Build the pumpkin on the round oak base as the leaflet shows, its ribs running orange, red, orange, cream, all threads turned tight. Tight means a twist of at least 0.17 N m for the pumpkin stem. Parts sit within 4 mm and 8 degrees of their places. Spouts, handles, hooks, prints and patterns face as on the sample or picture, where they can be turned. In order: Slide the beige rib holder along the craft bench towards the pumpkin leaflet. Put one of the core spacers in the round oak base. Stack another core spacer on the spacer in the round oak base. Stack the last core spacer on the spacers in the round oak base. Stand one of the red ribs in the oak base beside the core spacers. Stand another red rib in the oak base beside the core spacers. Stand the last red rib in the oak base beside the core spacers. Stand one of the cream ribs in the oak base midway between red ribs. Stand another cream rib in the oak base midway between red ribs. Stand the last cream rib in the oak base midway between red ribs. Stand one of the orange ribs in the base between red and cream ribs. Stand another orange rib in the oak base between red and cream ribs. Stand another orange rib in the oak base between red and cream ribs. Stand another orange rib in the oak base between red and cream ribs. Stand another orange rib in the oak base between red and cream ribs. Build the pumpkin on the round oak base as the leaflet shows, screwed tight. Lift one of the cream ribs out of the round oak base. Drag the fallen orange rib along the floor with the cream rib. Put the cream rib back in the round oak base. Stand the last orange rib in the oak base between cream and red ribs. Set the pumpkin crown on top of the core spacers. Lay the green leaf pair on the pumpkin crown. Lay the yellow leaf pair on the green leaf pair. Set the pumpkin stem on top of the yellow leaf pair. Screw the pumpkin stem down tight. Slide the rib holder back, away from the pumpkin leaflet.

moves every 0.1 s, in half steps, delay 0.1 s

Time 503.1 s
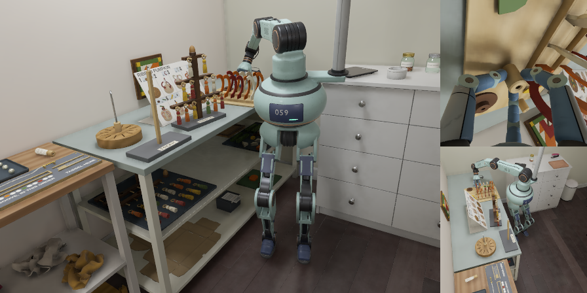C524 R523621756462584461442446439025t500480646i518510646m483510646e557535701

R500474500
R500480500
R500490500
R500496500
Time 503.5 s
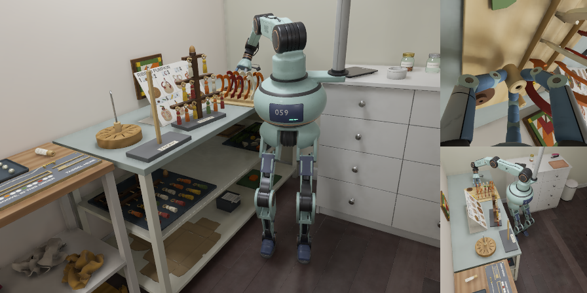C524 R523616756462584461442446439025t500480646i518510646m483510646e557531701

hold
hold
R500482502
R503462504
R505442505
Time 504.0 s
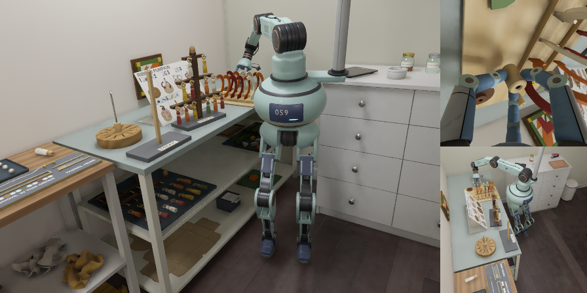C524 R523614756462584461442446439025t500480646i518510646m483510646e557530701

R505430503500500498500
R500414498500502498500
R490404488502504500500
R476404470502504500500
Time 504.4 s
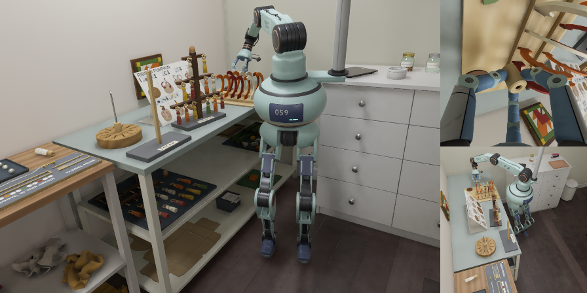C524 R524599757463584461441446439025t500480646i518510646m483510646e557520699

R463410454502504498500
R452422440500506498500
R444434431500506498500
R439446424500506498500
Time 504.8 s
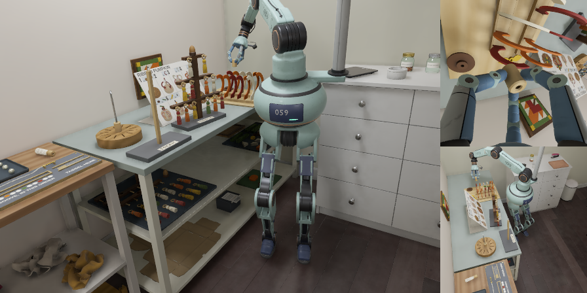C524 R517580748462585464438448441025t500480646i518510646m483510646e553497690

R436454423500506498500
R436460421500506498500
R434464419502506498500
R434468419i485494493
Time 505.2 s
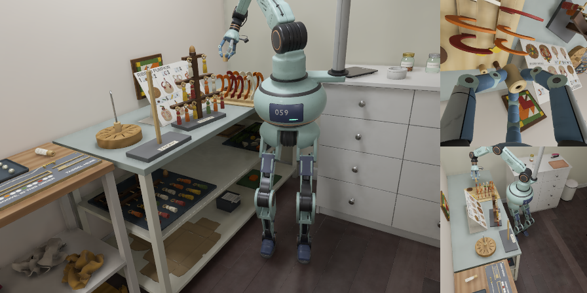C524 R503570731462586466435449444025t500480646i518510646m483510646e547480676

R431470417500506500500
R432474419500506500500
R431474417500506498500
R431476417500506498500
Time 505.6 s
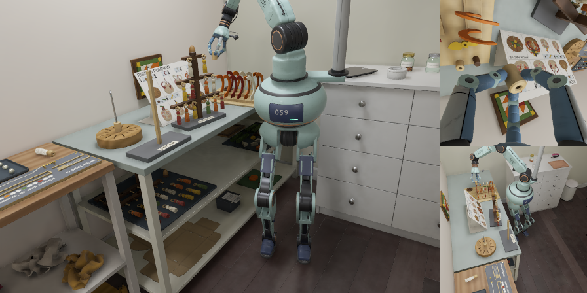C524 R488564713461587469432450446025t500480646i518510646m483510646e541469661

R431478417500506500500
R431478417500506500500
R431480416500506498500
R431480416500506500500
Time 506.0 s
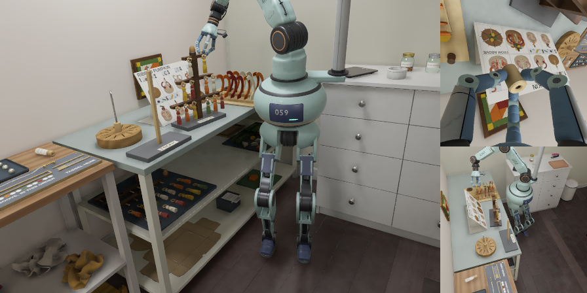C524 R473559695460587471429451449025t500480646i518510646m483510646e536463647

R431482416500506500500
R431482416500506500500
R431482416500506500500
R431484416500506500500
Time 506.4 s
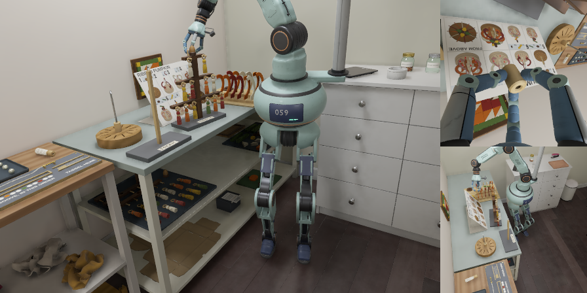C524 R455554674460588474426452453025t500480646i518510646m483510646e532459633

R429486416500508500500
R429484416500508500500
R429484416500506502500m515493493
R429486416500506502500
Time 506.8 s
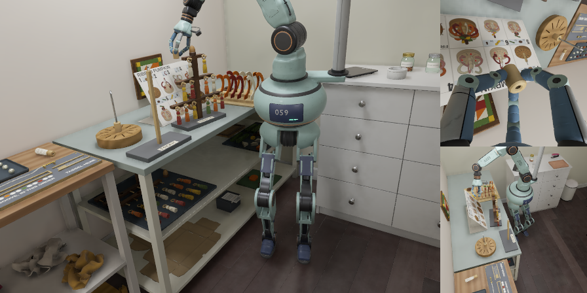C524 R442551658459588476423453456025t500480646i518510646m483510646e529459625

R429488416500508502500
R429488414500508500500
R429488414500506500500
R429490418500506502500
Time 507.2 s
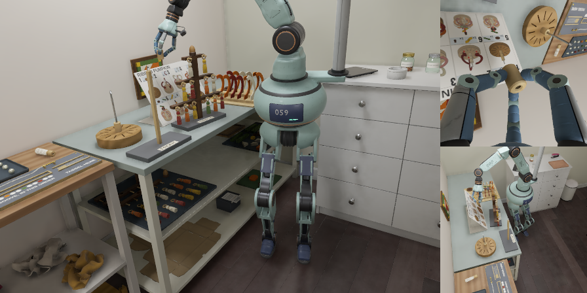C524 R426548639458588479421453460025t500480646i518510646m483510646e524460618

R429492416501508504500
R430496414501508504500
R430496414500508502500
R429502414500508502500
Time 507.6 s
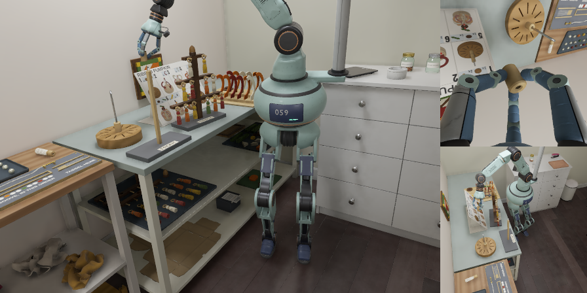C524 R411547621456588482420452464025t500480646i518510646m483510646e517464611

R429506414501506504500
R432512413501506504500
R435518415500506502500
R437530416500506502500
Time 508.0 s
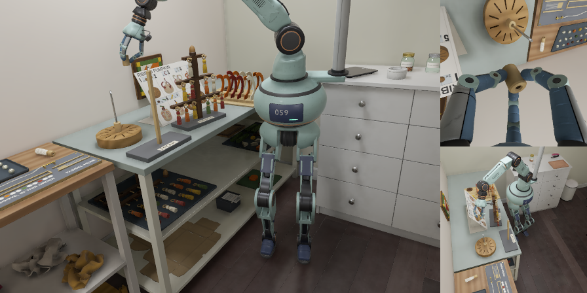C524 R394548600454588486418452469025t500480646i518510646m483510646e505475602

R440542422499506504500
R455552437
R471556457
R486548480
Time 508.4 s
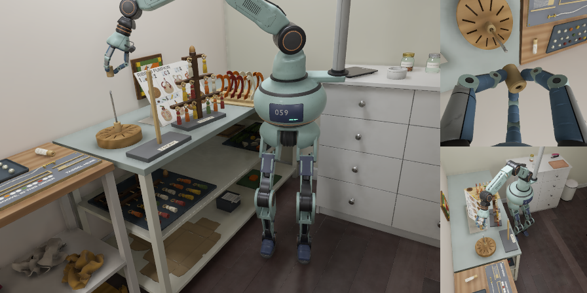C524 R382558585452587487418451471025t500480646i518510646m483510646e496486596

R495536495
R502522500500500500500
Rm516494493
hold
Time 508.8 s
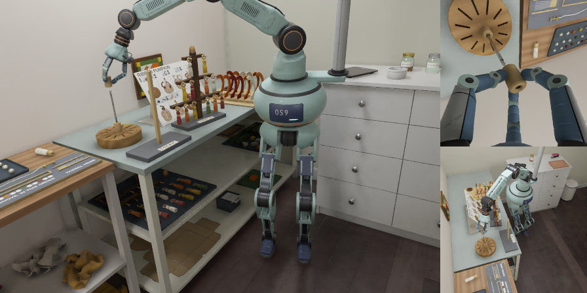C524 R381564583452587487418450471025t500480646i518510646m483510646e495488596

hold
R500502502
R500504502
R500508502502500500500
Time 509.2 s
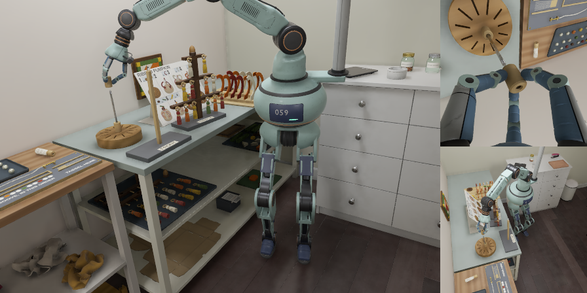C524 R381565583452587487418450471025t500481646i518511646m483511646e495488596

R500508500
R500508500
R500508500502500500500
R500510502
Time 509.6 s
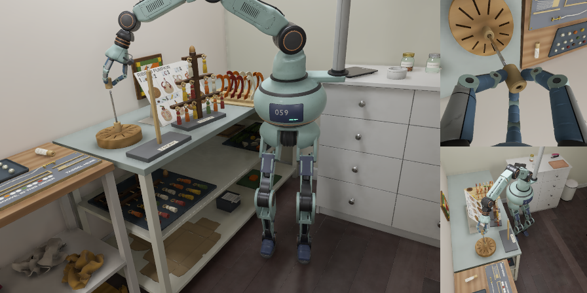C524 R381566584452587488418451471025t500481646i518511646m483511646e494488595

R500512500
R500512500
R500510500
R500510500
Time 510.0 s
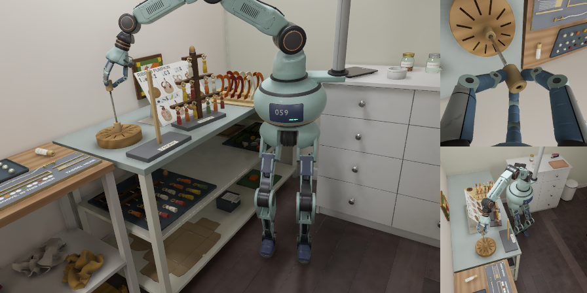C524 R381569584452587488418451471025t500481646i518511646m483511646e494489595

R502510500
R502508500i484494493m515492492
R500504500
hold
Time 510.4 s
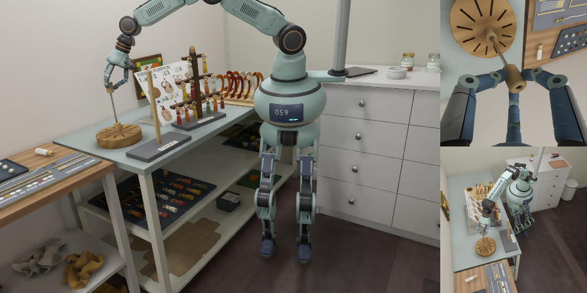C524 R382571584452587488418451471025t500481646i518511646m483510646e494490595

hold
hold
R500520500
R500542500
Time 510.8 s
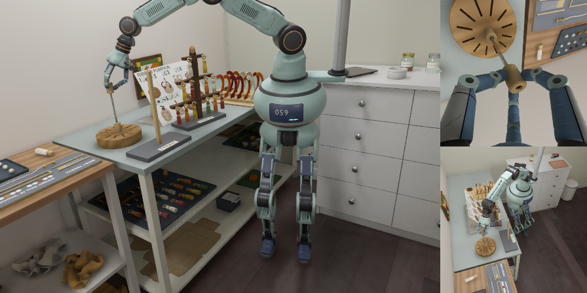C524 R381571584452587488418451471025t500481646i518511646m482510646e494490595

R500562500
R500572500
R502576500
R502576500m516494492
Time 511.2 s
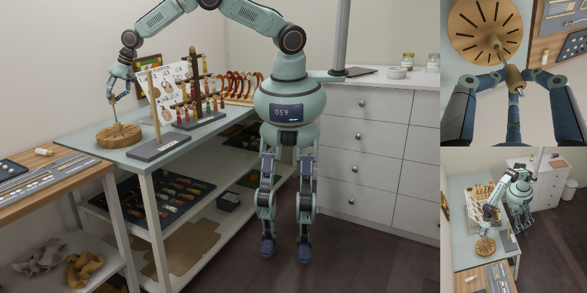C524 R381585584452587488418451471025t500481646i518511646m482510646e491494595

R500572500
R500566500
R502552500
R502536500
